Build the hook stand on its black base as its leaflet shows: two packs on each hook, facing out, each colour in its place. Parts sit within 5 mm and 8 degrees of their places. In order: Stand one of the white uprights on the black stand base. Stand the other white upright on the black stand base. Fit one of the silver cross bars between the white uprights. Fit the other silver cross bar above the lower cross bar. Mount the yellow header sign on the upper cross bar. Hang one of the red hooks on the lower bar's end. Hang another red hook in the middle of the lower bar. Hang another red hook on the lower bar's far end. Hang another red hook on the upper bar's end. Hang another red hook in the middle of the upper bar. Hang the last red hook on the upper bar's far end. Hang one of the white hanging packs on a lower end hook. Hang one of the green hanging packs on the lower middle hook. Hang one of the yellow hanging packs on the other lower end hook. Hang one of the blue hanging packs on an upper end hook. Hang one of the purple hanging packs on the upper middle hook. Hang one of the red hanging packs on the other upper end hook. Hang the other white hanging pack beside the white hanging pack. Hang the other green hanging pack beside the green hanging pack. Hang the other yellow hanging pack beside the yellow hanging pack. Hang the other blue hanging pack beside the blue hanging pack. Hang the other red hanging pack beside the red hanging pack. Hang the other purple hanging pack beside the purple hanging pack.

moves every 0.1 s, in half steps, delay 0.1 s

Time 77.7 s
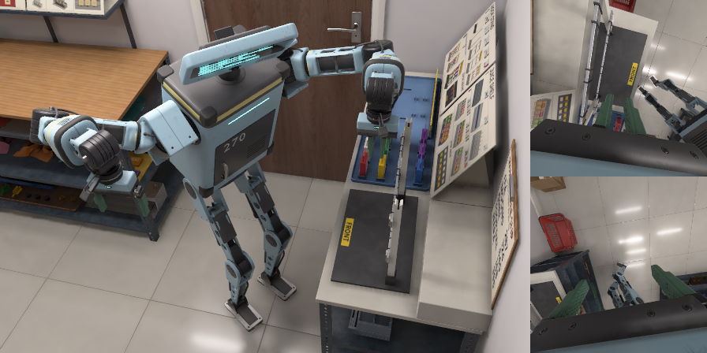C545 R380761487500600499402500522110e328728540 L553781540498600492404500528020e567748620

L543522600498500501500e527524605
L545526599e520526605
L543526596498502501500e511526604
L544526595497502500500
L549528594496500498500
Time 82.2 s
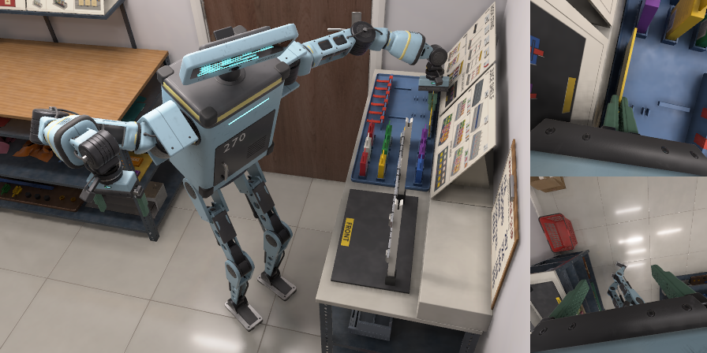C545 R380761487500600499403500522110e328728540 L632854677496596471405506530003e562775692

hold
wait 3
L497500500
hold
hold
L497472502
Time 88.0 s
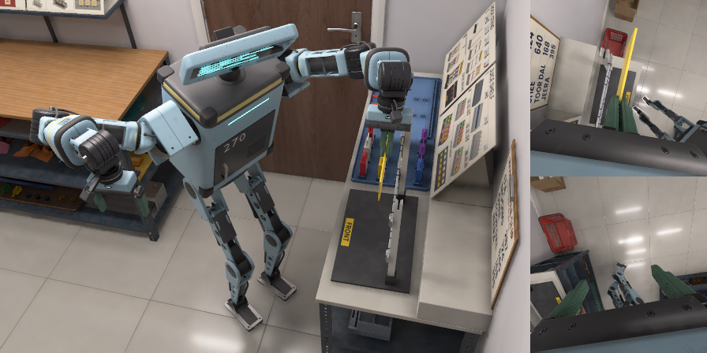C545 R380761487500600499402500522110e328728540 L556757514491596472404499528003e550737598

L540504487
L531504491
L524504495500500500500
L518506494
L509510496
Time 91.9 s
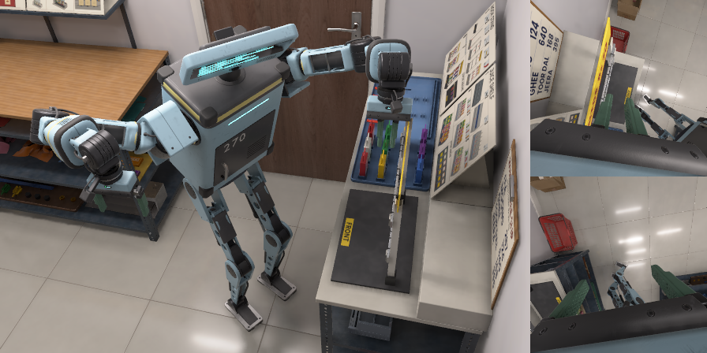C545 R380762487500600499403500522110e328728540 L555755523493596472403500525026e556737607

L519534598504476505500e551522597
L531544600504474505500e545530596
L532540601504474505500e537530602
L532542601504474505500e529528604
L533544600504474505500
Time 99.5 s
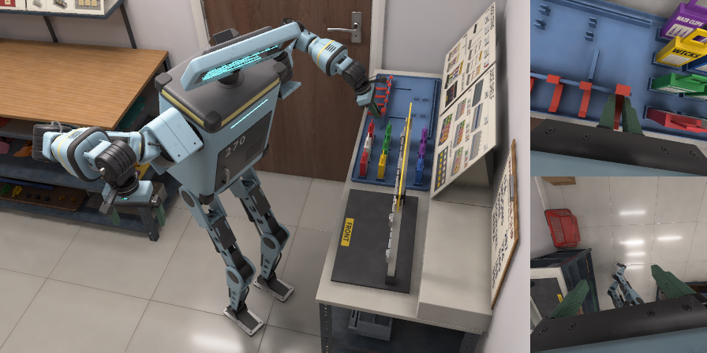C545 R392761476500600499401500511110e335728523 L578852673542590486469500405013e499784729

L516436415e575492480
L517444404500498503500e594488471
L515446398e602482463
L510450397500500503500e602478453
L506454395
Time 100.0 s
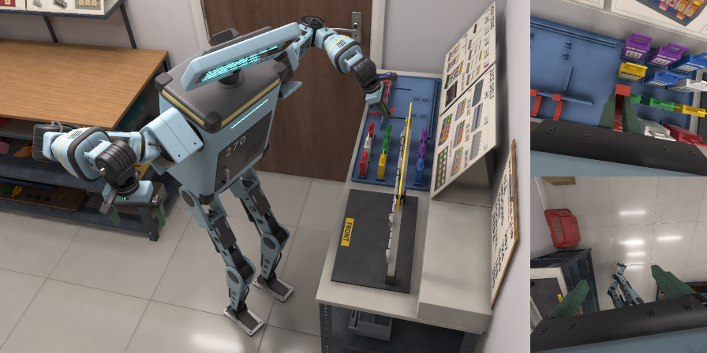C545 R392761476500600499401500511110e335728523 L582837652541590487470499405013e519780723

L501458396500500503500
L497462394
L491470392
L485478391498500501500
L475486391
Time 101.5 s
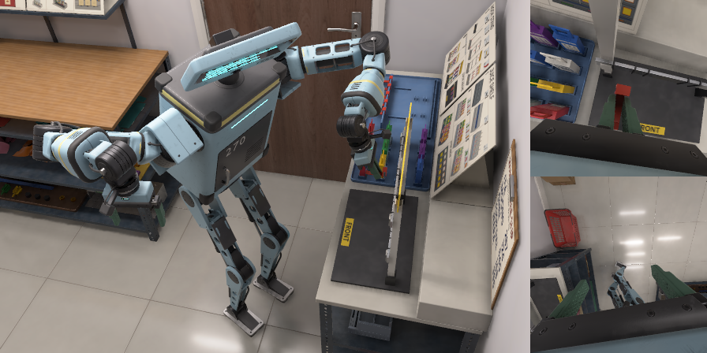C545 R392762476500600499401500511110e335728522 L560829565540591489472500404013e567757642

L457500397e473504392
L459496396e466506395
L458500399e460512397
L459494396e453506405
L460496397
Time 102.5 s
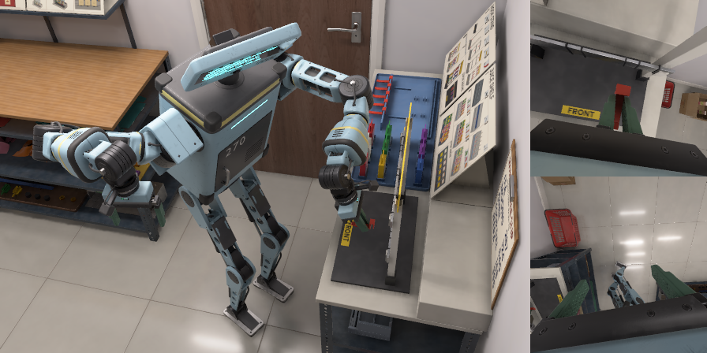C545 R392762476500600499401500511110e335728523 L545829511541591488472500404013e545762591

L535508471
L523504487
L509502496500500500500
hold
hold
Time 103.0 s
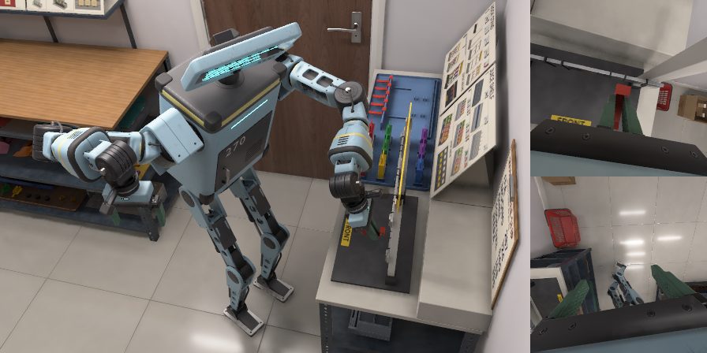C545 R392761476500600499401500511110e335728523 L550830506541591488472500404013e541765586

L512504503500498497500
L525508506
L528508507500500497500
L524506505500500497500
L518504501
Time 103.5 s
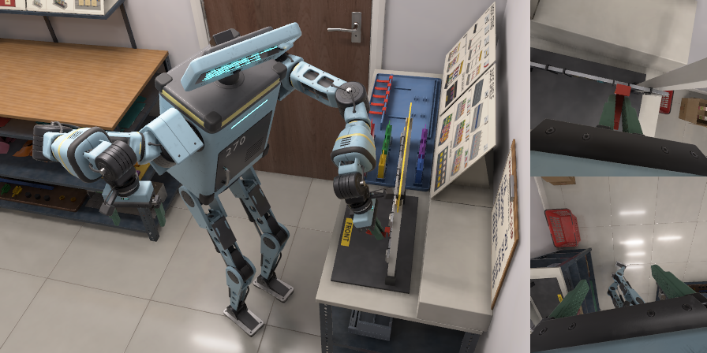C545 R392761476500600499401500511110e335728523 L555831507543590489472501404013e542766587

L513502498502500499500
L508502497
L506502498
hold
L503504500
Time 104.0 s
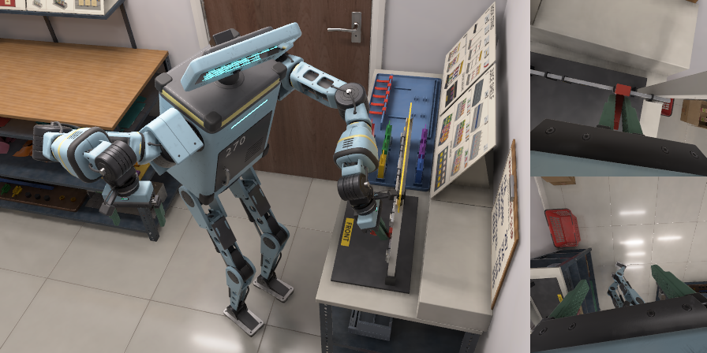C545 R392761476500600499401500511110e335728523 L557832506543590489472502404013e541767587

L500508500
L500512500
L500514500
L498516501
L498516501
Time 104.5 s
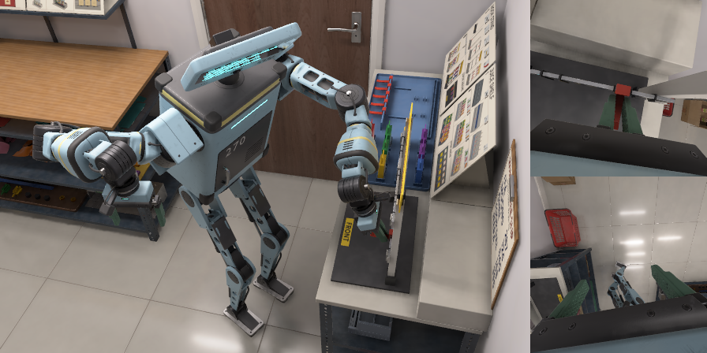C545 R392761476500600499401500511110e335728523 L557834506543590489472502404013e541768587

L500514500
hold
L500502500
hold
hold
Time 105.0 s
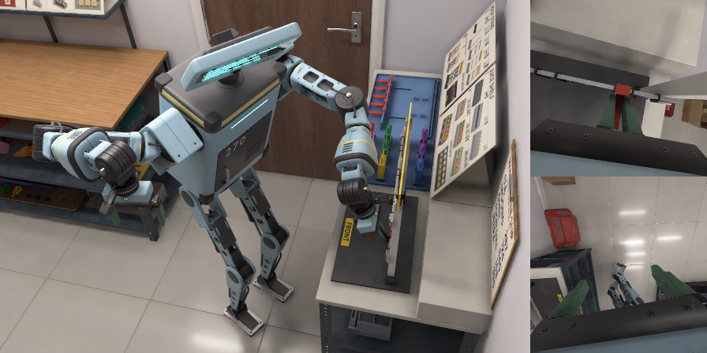C545 R392761476500600499401500511110e335728523 L557837507543589489472502404013e541769587

L500502500500500500513
hold
hold
hold
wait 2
L488476504
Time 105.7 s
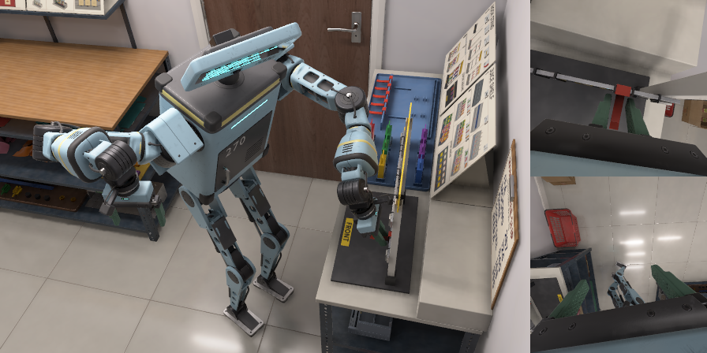C545 R392761476500600499401500511110e335728523 L557837507543589489472502404026e541770587

L475454507e505464506
L458448511
L446460518
L445472527
L453484538
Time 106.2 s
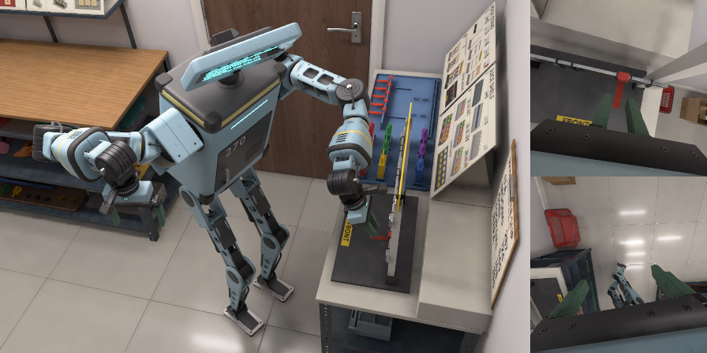C545 R392761476500600499401500511110e335728523 L551829508543589489472502404026e542762588

L481492557500500503500e533480537
L511494574e549478558
L535498589e557482575
L544500597500502500500e558486586
L547498598e554486594
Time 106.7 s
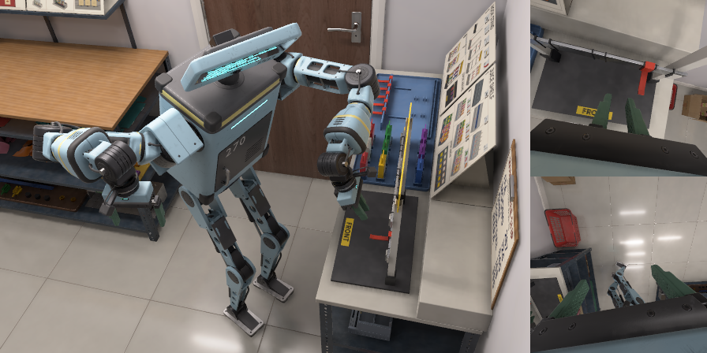C545 R392761476500600499401500511110e335728523 L546825526543590489472501404026e552757600

L546500601e548492597
L545498599e541496597
L546500601e536496603
L549502601e528496607
L548500599e521498610
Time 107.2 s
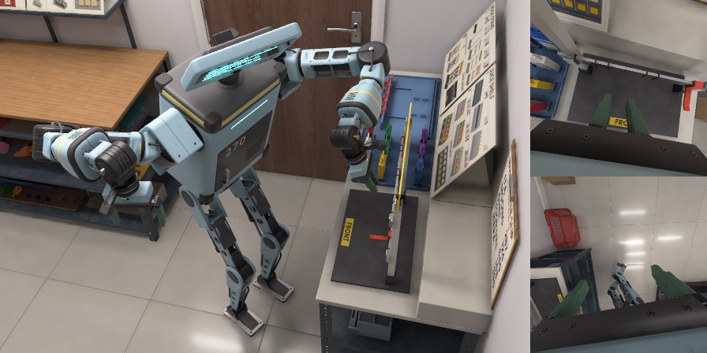C545 R392762476500600499401500511110e335728523 L557825553542590488471501404026e564755627

L545502599e513504613
L546502601e505510616
L546502601500500500500e495508616
L546504601
L546502601
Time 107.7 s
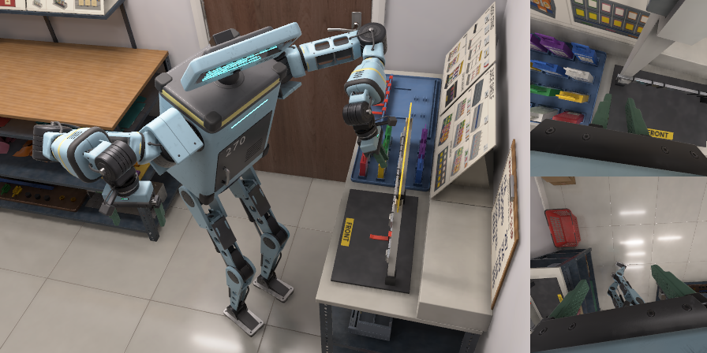C545 R392762476500600499401500511110e335728523 L569825580541590488471500404026e566756658

L546504601
L546506601
L545506602
L540510603502500499500
L533512603
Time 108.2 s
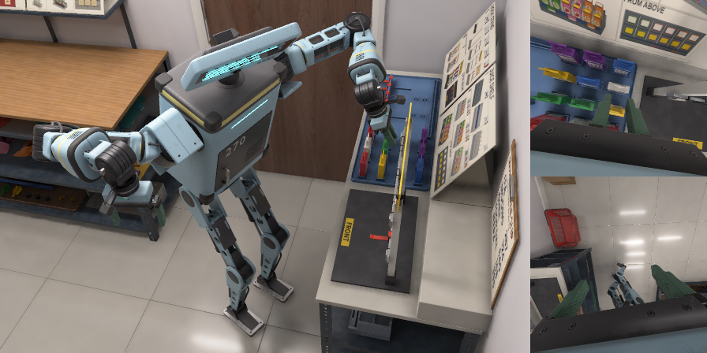C545 R392761476500600499401500511110e335728523 L580826604541590487471500404026e557764690

L524516607
L517520608
L507524608e408544577
L501524607e403548571
L494526605
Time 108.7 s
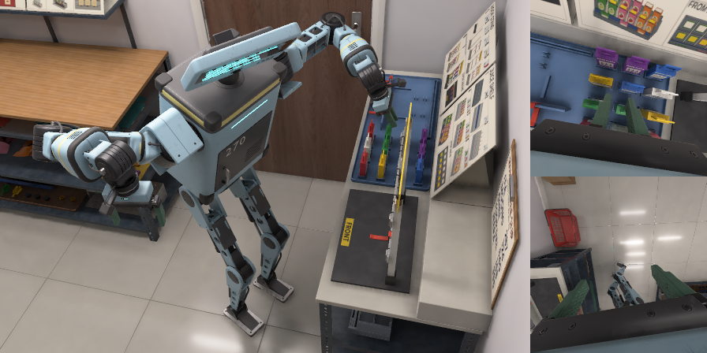C545 R392761476500600499401500511110e335728523 L586831636541590487470500405026e535775714

L490530606502500499500
L484530605
L481530607e394522535
L477532605
L476534601499500498500
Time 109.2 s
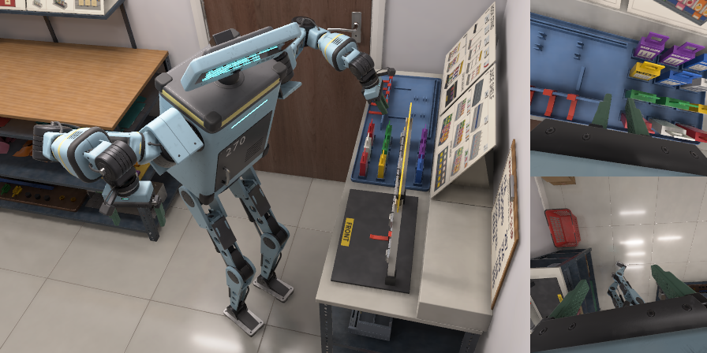C545 R392762476500600499401500511110e335728523 L582839664542590487470500405026e507783727

L475532597e410502513
L477534588e425504507
L488544567
L503552543e494492502
L513550520e521484501
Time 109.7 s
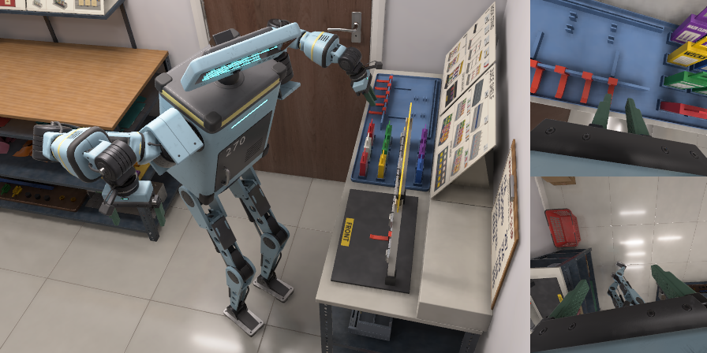C545 R392761476500600499401500511110e335728523 L576849687543589486470499405026e486784730

L515538504e526490501
L508520497
L502506499
hold
hold
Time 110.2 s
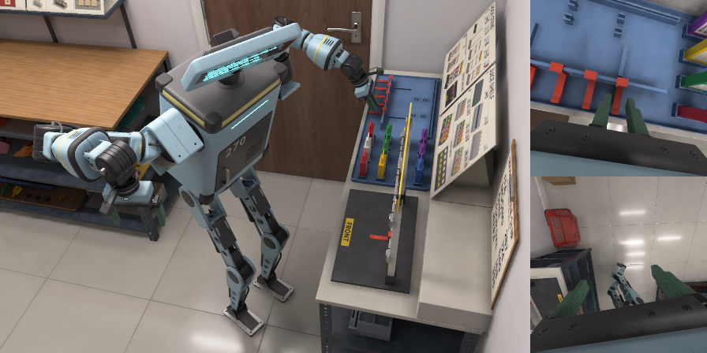C545 R392761476500600499401500511110e335728523 L578857690543589486470499405026e490782730

L511516494
L520534493500502500500
L521538494
L516532495
L508518497
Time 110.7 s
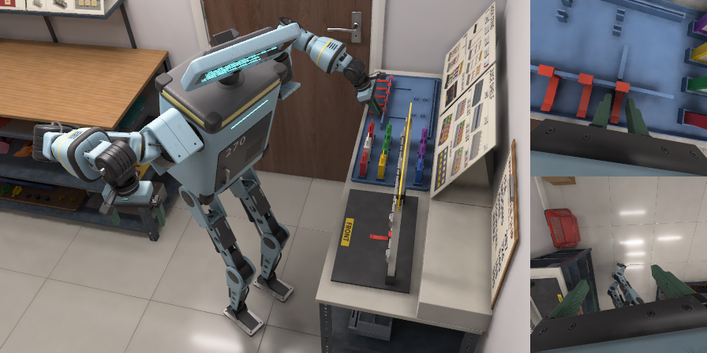C545 R392761476500600499401500511110e335728523 L581863689542589486469499405026e495783730

hold
hold
L500498500500500500474
Le497504500
hold
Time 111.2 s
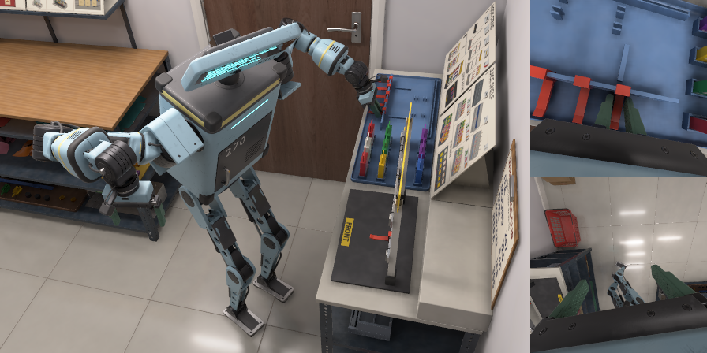C545 R392761476500600499401500511110e335728523 L582865689543589486469499405014e497784729

hold
hold
hold
L500474500
L499444496e486484505
L499426483e492484503
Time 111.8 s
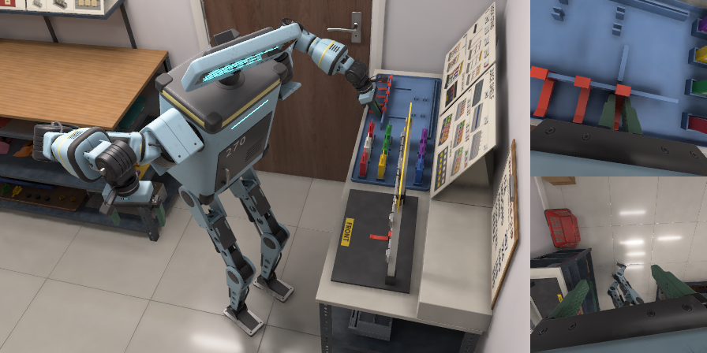C545 R392761476500600499401500511110e335728523 L582863689542589486469499405013e496784729

L501424464501498502500e504486502
L504434436e528494497
L506444412500498503500
L506450402
L505454398500498503500
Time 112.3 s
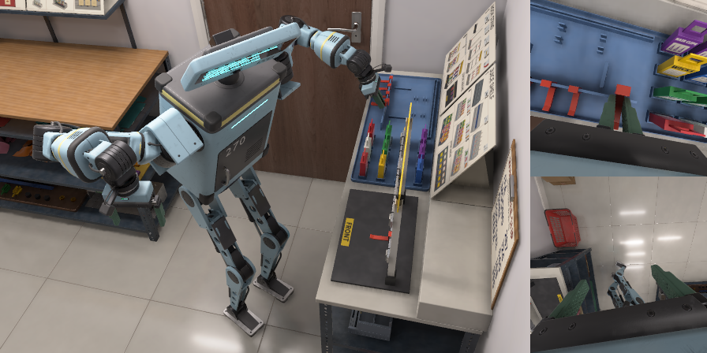C545 R392761476500600499401500511110e335728523 L583844676542590487471499404013e501781729

L504456399e584496471
L503458398500498503500
L501460399
L499460396498500501500
L496464395498500501500
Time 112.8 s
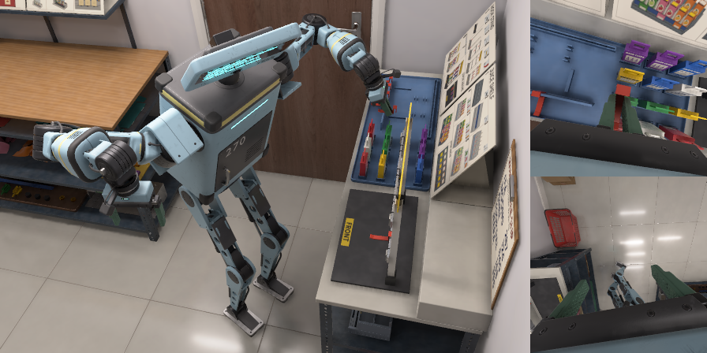C545 R392761476500600499401500511110e335728523 L584832649540591488472499404013e524777721

L493466395500500503500
L488472391
L482480391
L475492394e576462405
L466500395502500499500
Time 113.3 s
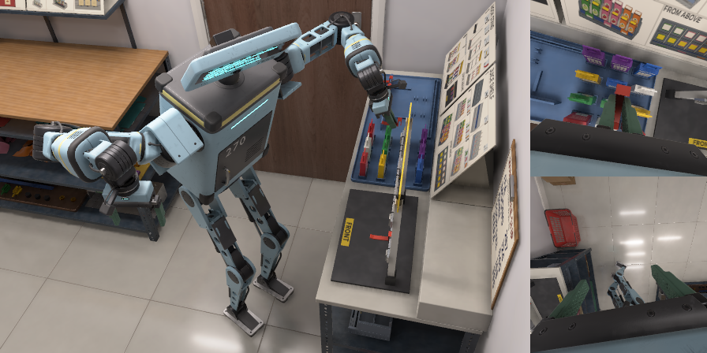C545 R392761476500600499401500511110e335728523 L582824620539591488473499404013e548769702

L460502397
L454506397
L455506398500502500500
L454506399e531484379
L453506398e521482376
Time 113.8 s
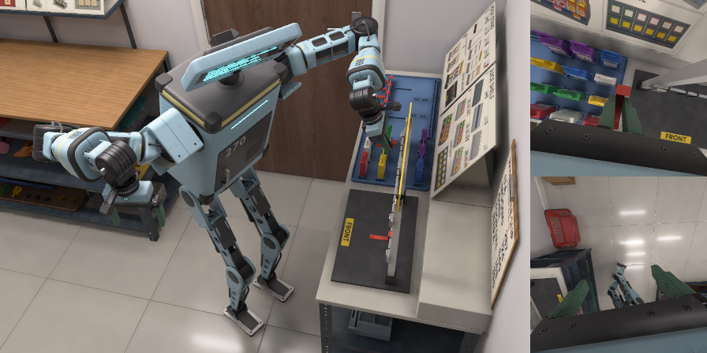C545 R392761476500600499401500511110e335728523 L574825595540591490473501404013e564761672

L454504399499500498500e512488380
L454504399e503494382
L452504401e495498384
L451504399497502500500e485500388
L452504401e479504393
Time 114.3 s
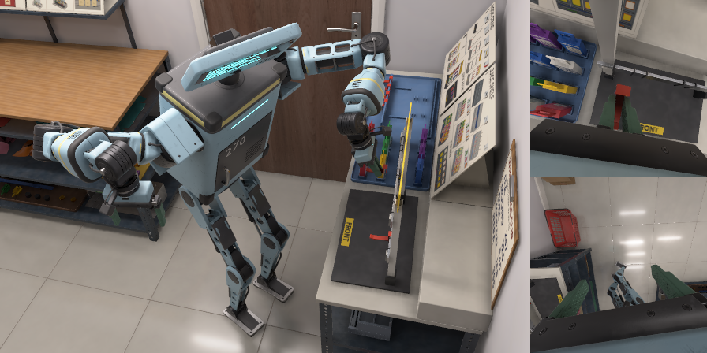C545 R392761476500600499401500511110e335728523 L561826565541591490473502404013e567758639

L459504403e473506398
L468506411e469510410
L495506421e472510431
L520510437e481512455
L532512456
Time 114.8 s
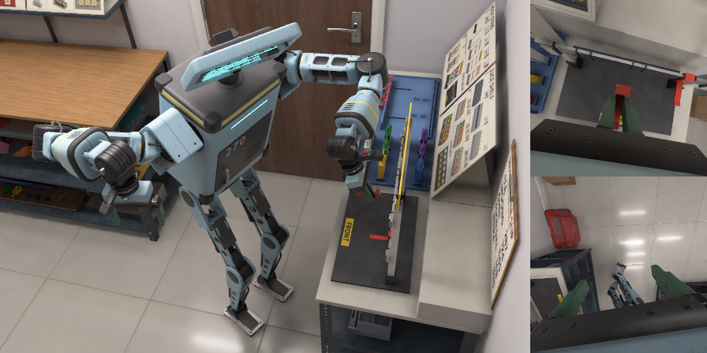C545 R392761476500600499401500511110e335728523 L552827542541590489472501404013e560759614

L533506470
L520504487
hold
hold
hold
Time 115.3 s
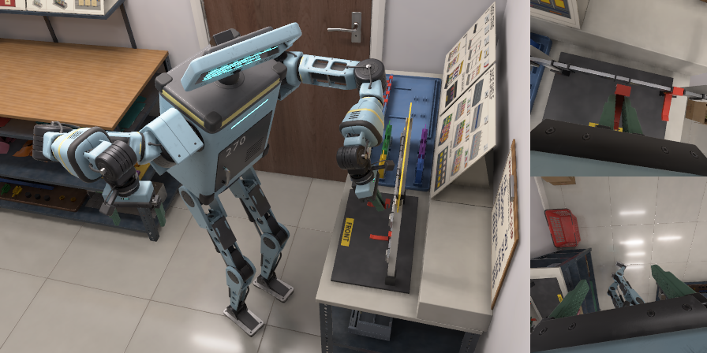C545 R392761476500600499401500511110e335728523 L559830533541590489472501404013e559762610

L510504497
L519510495502500499500
L520512497
L515510496
L513504498499500498500
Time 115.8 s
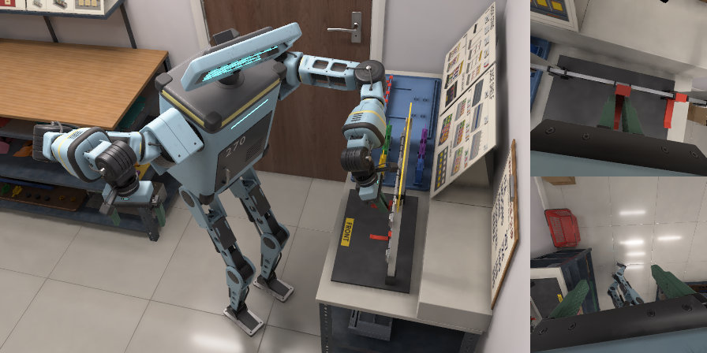C545 R392761476500600499401500511110e335728523 L562831532542590489472501404013e559763610

L513502498
L510500497
L506502498
L502502499
L500504500
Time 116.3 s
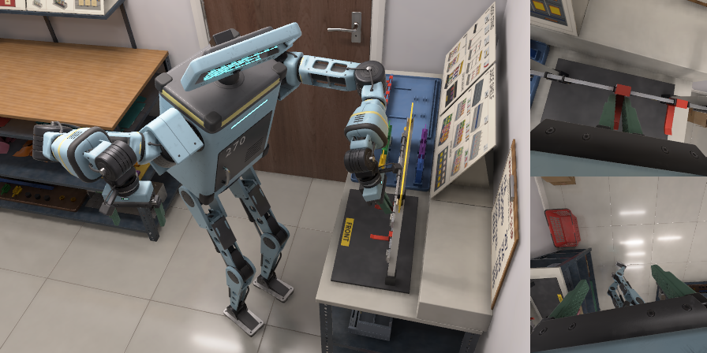C545 R392761476500600499401500511110e335728523 L564832532542590489472501404013e559764610

L500508500
L500512500
L500514500
L498516501
L498516501
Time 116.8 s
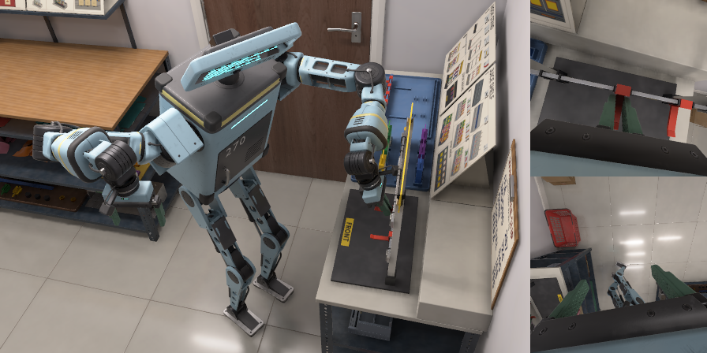C545 R392761476500600499401500511110e335728523 L564834532542590489472501404013e559765610

L500514500
L500508500
hold
hold
hold
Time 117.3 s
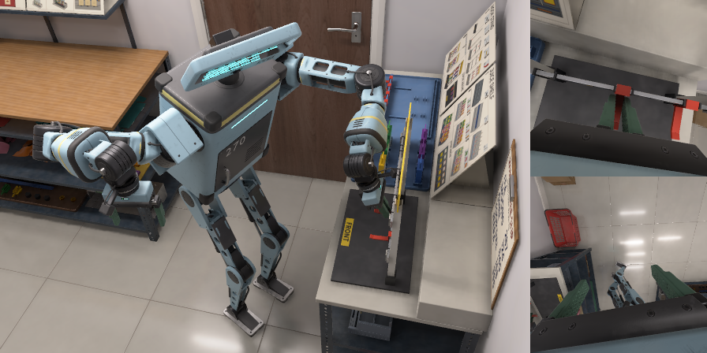C545 R392761476500600499401500511110e335728523 L564837532542590489472501404013e559767610

L500502500501500502513
hold
hold
hold
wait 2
L490476503e498478501
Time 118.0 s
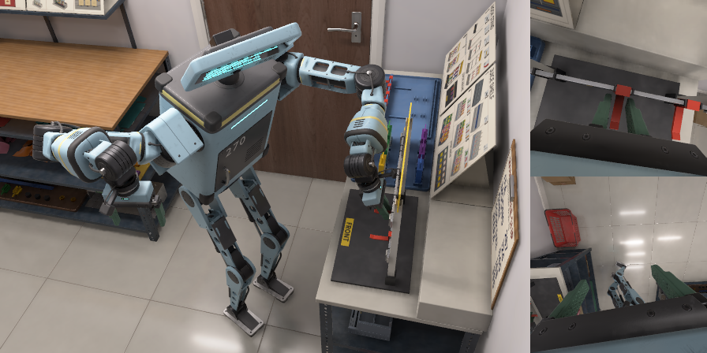C545 R392761476500600499401500511110e335728523 L564837532542590489472501404026e559767610

L475454507499500498500
L458448511
L446462518
L447472526
L455486537
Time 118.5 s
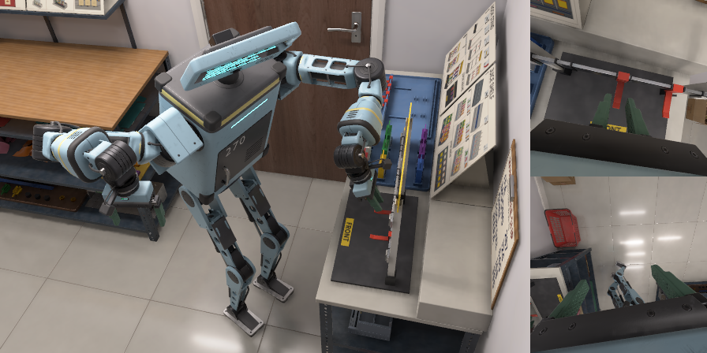C545 R392761476500600499401500511110e335728522 L557829534542590488472501404026e559761611

L483496553e517488535
L512502569e525488559
L536506583e533494586
L549506591e531500597
L551510597500500500500e528502609
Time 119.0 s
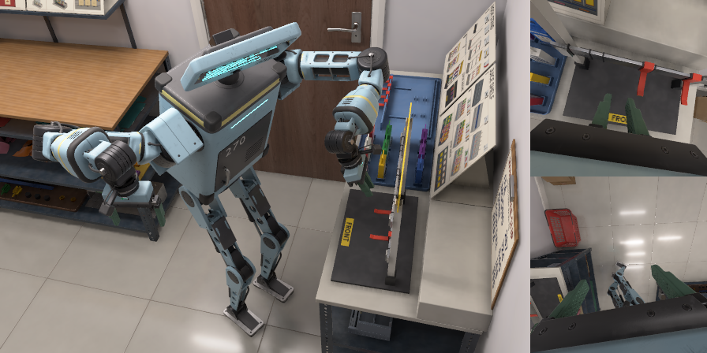C545 R392761476500600499401500511110e335728523 L553826550542590488472501404026e563758623

L550508595e519504611
L550506595e510506613
L549508598e504510618
L549508598500500500500e495510619
L547506598e484512615
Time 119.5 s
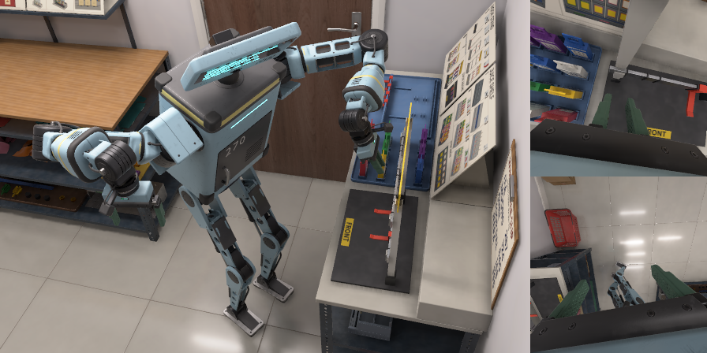C545 R392762476500600499401500511110e335728523 L566829576542590488471500404026e567760653

L547506598e475516617
L545506599e465520617
L545506602e456522614
L543504600
L541504600
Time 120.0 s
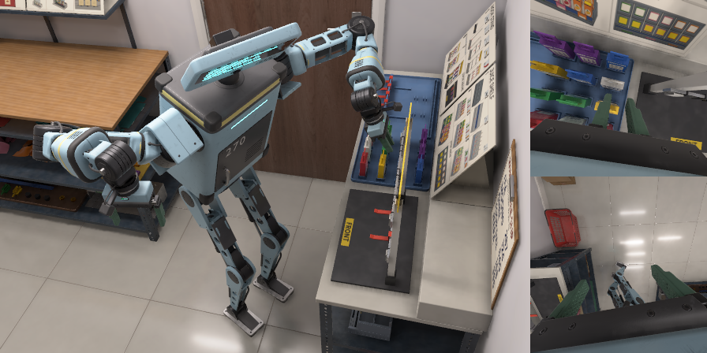C545 R392761476500600499401500511110e335728523 L578830603541590487471499404026e559764685

L537504602500502497500
L530506605
L521510607
L515514609e410532573
L509516608e408534567
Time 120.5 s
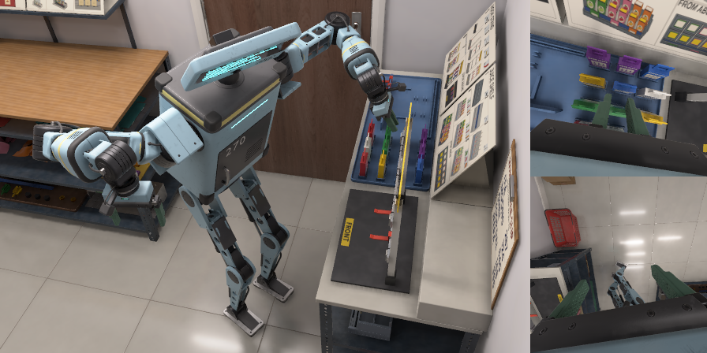C545 R392761476500600499401500511110e335728523 L586832631542590486470499405026e539772711

L504518608e405532557
L498518607e403526548
L493522606
L491524607
L490522606502500499500e412506527
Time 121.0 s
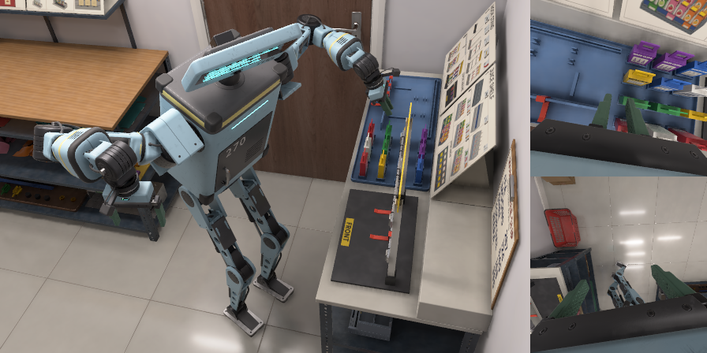C545 R392762476500600499401500511110e335729523 L586836657542590485470498405026e513780726

L487526605e417506520
L483526603e425500514
L483526603e432498509
L483526601e439498506
L486530591e454500502
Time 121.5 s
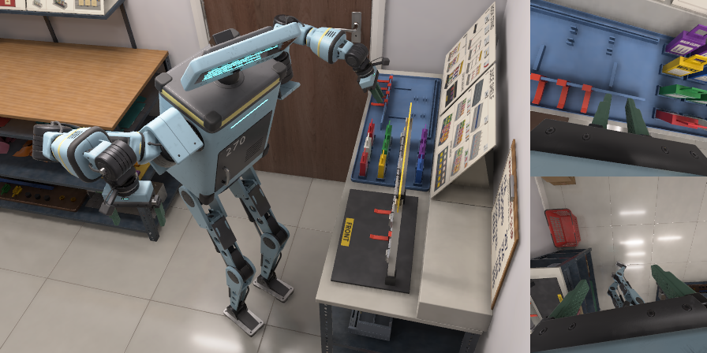C545 R392761476500600499401500511110e335728523 L582844688543589486470499405026e492780731

L496540568e476506501
L507550545e503514498
L516544521e516514498
L515536504e520512497
L510520497e513510498
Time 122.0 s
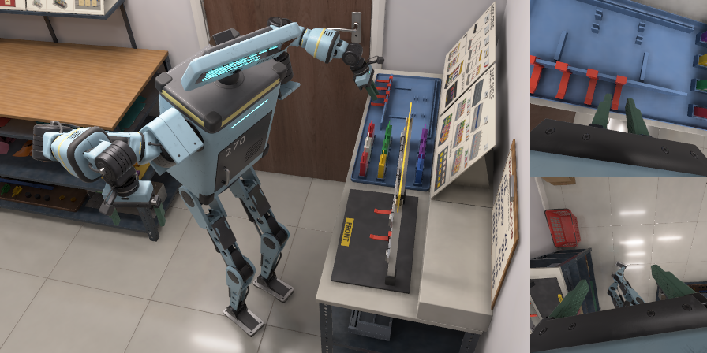C545 R392761476500600499401500511110e335728523 L581854704543589485470499405026e487782731

Le504504499
hold
hold
L508520497503500500500
L516536495
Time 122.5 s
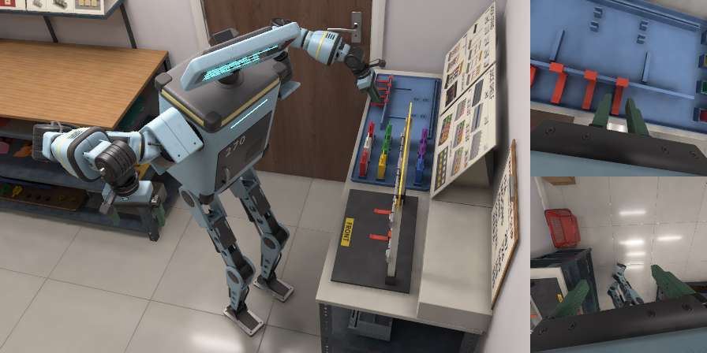C545 R392761476500600499401500511110e335728523 L583857703543589486470499405026e489783730

L520538493
L516532495
L508518497e512512496
hold
hold
